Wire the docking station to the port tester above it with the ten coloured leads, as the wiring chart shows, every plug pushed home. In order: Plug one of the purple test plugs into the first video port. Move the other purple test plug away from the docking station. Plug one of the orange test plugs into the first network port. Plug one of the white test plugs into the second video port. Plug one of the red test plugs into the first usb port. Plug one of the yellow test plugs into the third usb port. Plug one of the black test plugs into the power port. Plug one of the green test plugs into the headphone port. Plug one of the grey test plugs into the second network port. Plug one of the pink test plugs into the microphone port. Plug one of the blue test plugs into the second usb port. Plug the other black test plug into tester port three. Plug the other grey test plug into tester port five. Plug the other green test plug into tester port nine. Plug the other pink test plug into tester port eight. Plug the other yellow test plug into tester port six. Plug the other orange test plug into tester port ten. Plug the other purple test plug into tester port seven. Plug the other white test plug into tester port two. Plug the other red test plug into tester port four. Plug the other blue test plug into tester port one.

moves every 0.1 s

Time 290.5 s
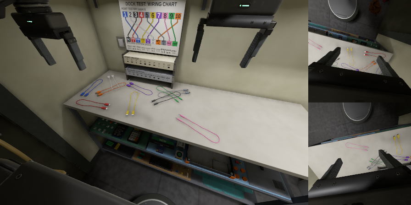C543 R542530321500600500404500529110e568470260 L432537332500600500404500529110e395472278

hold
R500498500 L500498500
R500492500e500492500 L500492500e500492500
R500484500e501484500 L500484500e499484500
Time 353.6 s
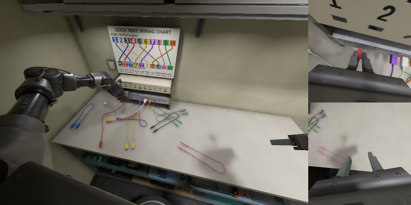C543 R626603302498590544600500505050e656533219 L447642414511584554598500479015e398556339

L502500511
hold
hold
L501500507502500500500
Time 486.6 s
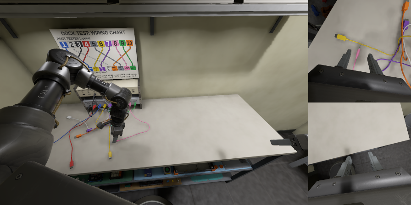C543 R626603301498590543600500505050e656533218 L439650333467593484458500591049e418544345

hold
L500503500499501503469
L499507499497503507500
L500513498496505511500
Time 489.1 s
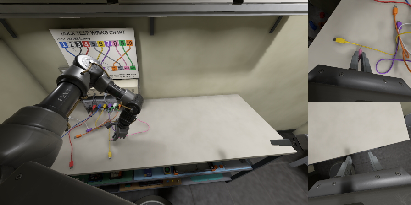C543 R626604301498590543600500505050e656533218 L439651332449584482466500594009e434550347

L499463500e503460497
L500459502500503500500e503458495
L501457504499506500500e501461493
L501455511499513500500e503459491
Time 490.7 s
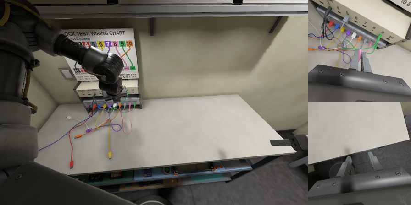C543 R626604301498590544600500505050e655533218 L447607373484584552596500528009e413510333

L503518533501526499500e448547501
L500517531501516499500e463544501
L499515528501508500500e477539503
L499511521500503500500e489526503
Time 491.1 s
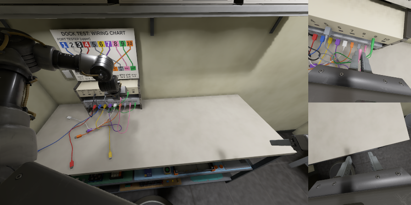C543 R626604301498590543600500505050e656533218 L447614385495584555600500508009e398527334

L499508515
L499505509
hold
hold
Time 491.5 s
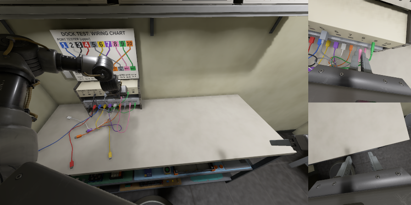C543 R626604301498590543600500505050e656533218 L447616388496584555600500508009e397531335

hold
hold
L500500503
L500500506
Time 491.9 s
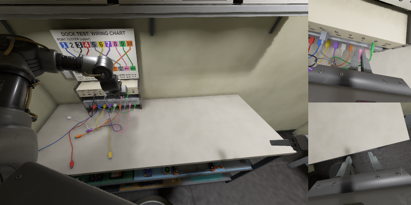C543 R626604301498590543600500505050e656533218 L447616389496584555600500508009e397531335

L499500510
L499501512501499500500
L498500513
L499500512501500500500
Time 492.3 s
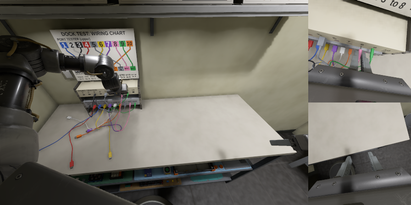C543 R626604301498590543600500505050e656533218 L446616394495584555600500509009e398532336

L499500511501500500500
L499500512502500500500
L499500511
L499500511
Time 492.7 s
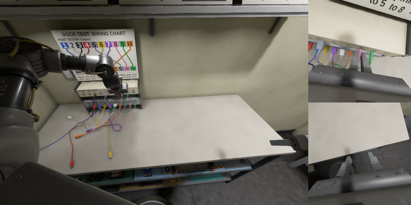C543 R626604302498590544600500505050e656533219 L446616397496583555600500508009e398532337

L499501509
hold
hold
L499500505
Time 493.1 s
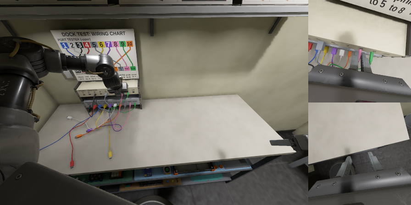C543 R626604302498590544600500505050e656533219 L446616397495583555600500508009e398532337

L500500503501500500500
L500500500
L500500498500500500500
hold
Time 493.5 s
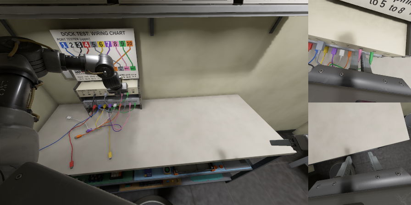C543 R626604301498590543600500505050e656533218 L446616396495583555600500508009e398532336

hold
hold
L501500499500500500510
L501500500
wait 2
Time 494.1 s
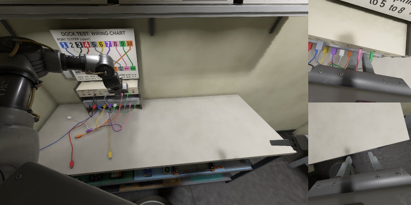C543 R626604301498590543600500505050e656533218 L446616396495583555600500508019e399532336

L500498498
L500495495
L500490490
L501486484
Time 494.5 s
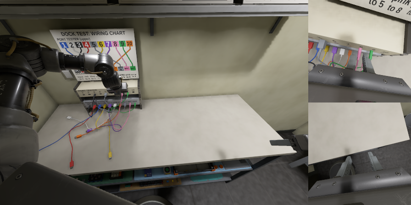C543 R626604301498590543600500505050e656533218 L446614394495583555600500508019e398531335

L502481476
L503478471e496480492
L503477469
L503479471
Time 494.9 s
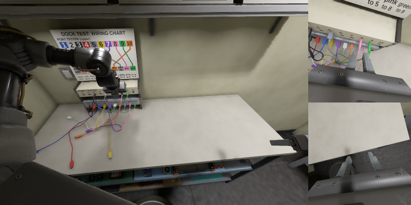C543 R626604301498590543600500505050e656533218 L447605383496583555600500508019e396524332

L502485478
L501491486
hold
hold
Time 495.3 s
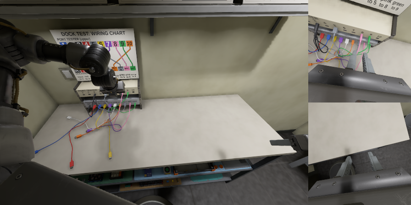C543 R626604301498590543600500505050e656533218 L448601376495583555600500508019e396520331

L500500500
hold
hold
B500500505
B500500518
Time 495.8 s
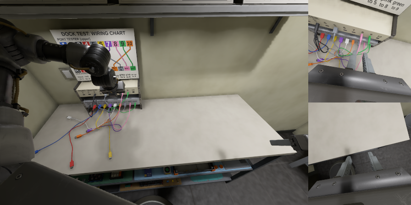C543 R626604301498590543600500505050e655533218 L448601376495583555600500508019e396520331

R499500501 L498500500 B500500536
B500500551
R497499502 L496501500 B500500559
L497501500 B500500558
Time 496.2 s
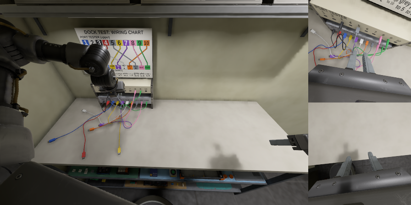C543 R625604302498590543600500505050e655533219 L447601376495583555600500508019e396520331

B500500551
B500500537
L503499499 B500500519
R502500498 L503499500
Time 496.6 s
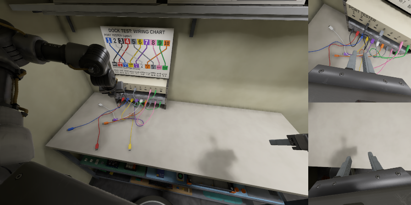C543 R626604302498590543600500505050e656533219 L448601376496583555600500508019e396520331

R502500498 L503499500
hold
hold
hold
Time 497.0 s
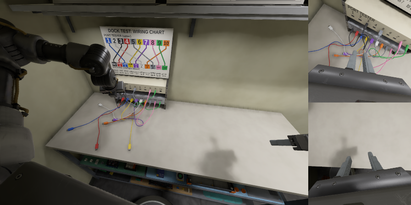C543 R626604301498590543600500505050e655533218 L448601376495583555600500508019e396520331

L500501498500496500500e510492502
L501502495501490500500e522485505
L503504490501482500500e542477508
L504507485502474501506e560475511
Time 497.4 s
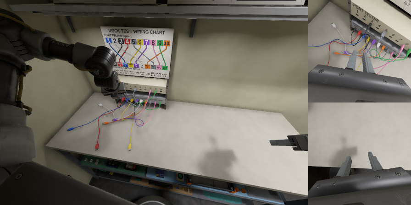C543 R626604301498590543600500505050e656533218 L448602374488583555598500522019e405515333

L505510481502466501500e578474510
L505512478502461502520e585479506
L504514477502459502500e578493505
L504518476502459502510e570503503
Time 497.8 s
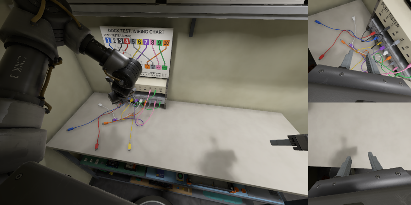C543 R625604301498590543600500505050e655533218 L450607365460581544573500568039e436507336

L504521476501459502500e557513504
L505522476501459503500e543522506
L505523476500458503500e535526506
L506524476500459503500e527526506
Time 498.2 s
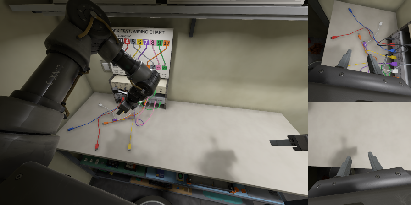C543 R626604301498590543600500505050e656533218 L452616355439578514522500598048e457515338

L507523477500460502500e516529508
L507523476500459502503e506532510
L507523476499460502500e499531510
L507523476498460502500e496528509
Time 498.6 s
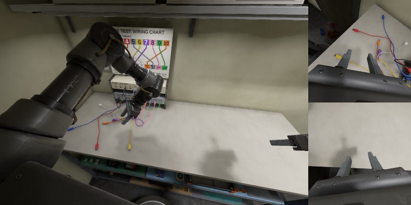C543 R626604301498590543600500505050e655533218 L455625345439576477464500593051e461527341

L507522477498460502500e486528510
L508521477498459502500e474529511
L508520477498459502500
L508519477498460501500
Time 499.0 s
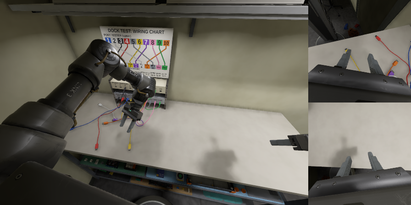C543 R626604301498590543600500505050e655533218 L458634336460573444418499558051e451539345

L508519478497460500500
L508520479497462500500
L506521483498468500500
L505522487499475500500
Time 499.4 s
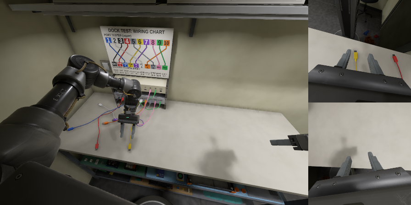C543 R626604301498590543600500505050e656533218 L462643327493570429400499509051e428552347

L504520492499484499500
L503516496500492499500
L502510499
L501505500500499500500
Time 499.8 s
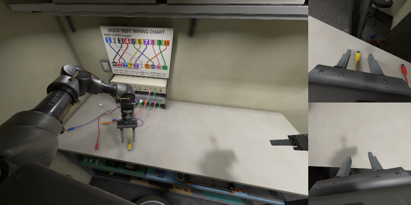C543 R626604301498590543600500505050e656533218 L463649325505570428400500493051e420559345

hold
hold
hold
hold
L499504499500500500474
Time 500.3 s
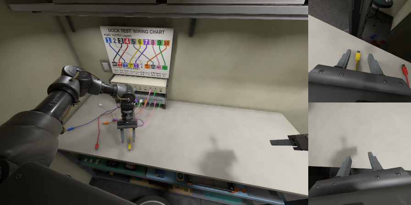C543 R626604301498590543600500505050e656533218 L463650325505569428400500493051e421559345

L499509499
L499515499500499499500
L500518500e499520497
L499518499501499500500e499520498
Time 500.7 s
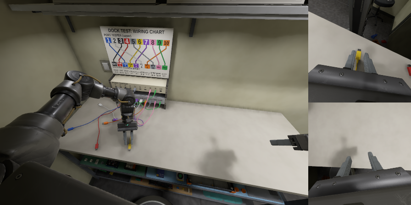C543 R626604301498590543600500505050e656533218 L463656325506569428400500492025e421564345

L500515500e501512497
L500510500
L500506500
hold
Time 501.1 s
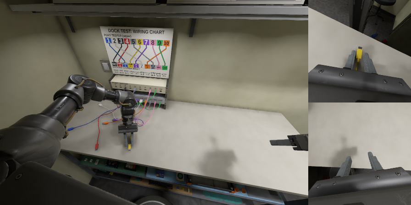C543 R626604301498590543600500505050e655533218 L462660325506570429400500491025e421568344

hold
L500500499500500499475
hold
L500500500
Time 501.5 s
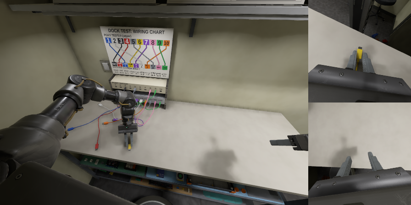C543 R626604301498590543600500505050e656533218 L463660325507570429400501491015e421569344

hold
hold
hold
L500496500
L500490500
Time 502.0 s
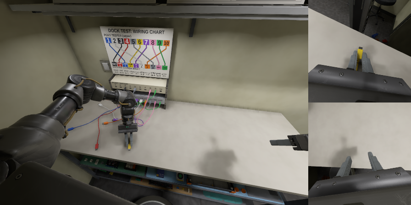C543 R626604301498590543600500505050e656533218 L463659325507570429400501491015e421568344

L500482500
L499474500
L500469501501502501500
L500468503504506501500
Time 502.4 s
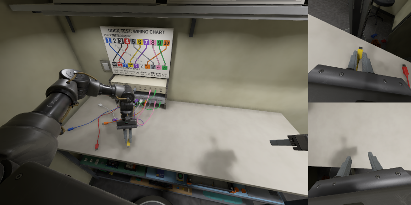C543 R626604301498590543600500505050e656533218 L463649325505571430400500493015e418562344

L500472506509512500500e504469503
L501477510515518499500
L501483513520524498500
L500486516522528496500
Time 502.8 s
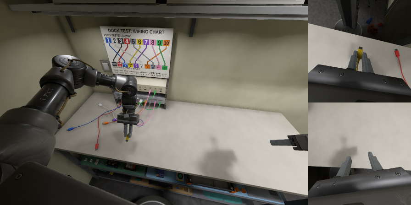C543 R626604301498590543600500505050e655533218 L463640330490586449402501522015e420549345

L500485518522530494500
L500483520520532492500
L500480522517534491500e498471496
L500476523513535490500e493469493
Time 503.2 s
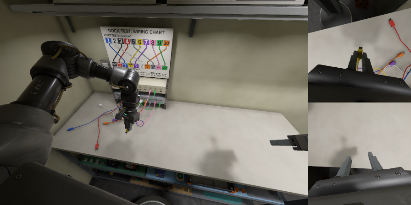C543 R626604301498590543600500505050e656533218 L463632339485597481424501565015e421538344

L501474524510535490500
L501473524508536491500
L501471525505538492500
L502472526503538494500
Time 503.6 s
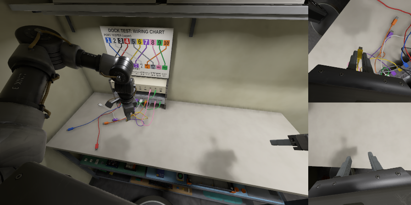C543 R626604301498590543600500505050e656533218 L464620349492600497467500595015e415527341

L502474525501538496500
L503475524501539498500e500481494
L503478521500539500500e506480495
L503481519501540502500e511482496
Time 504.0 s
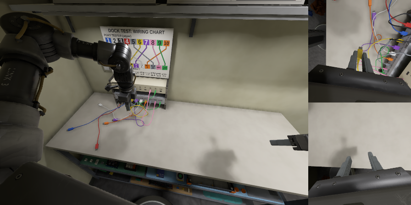C543 R626604301498590543600500505050e656533218 L465611358494600501523500597015e415519338

L503485517502539505500e515485498
L503488518504539507500e518486498
L504493520506538508500e520488499
L505497521508537509500e518490499
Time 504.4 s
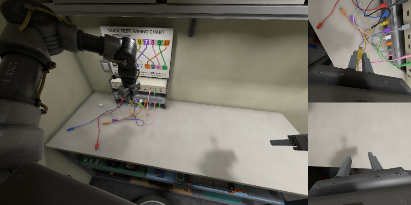C543 R626604301498590543600500505050e656533218 L466607366487598513571500571015e422514337

L505499522511536509500
L506501523514535509500
L506503524518533508500
L506504526521532507500e495510504
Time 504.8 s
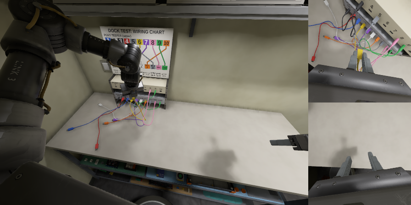C543 R626604301498590543600500505050e655533218 L469607376488591540596500528015e427512338

L505505526523530505500e483519506
L506507527523529502500e471529506
L506509527520524500500e463535505
L505510527516518499500
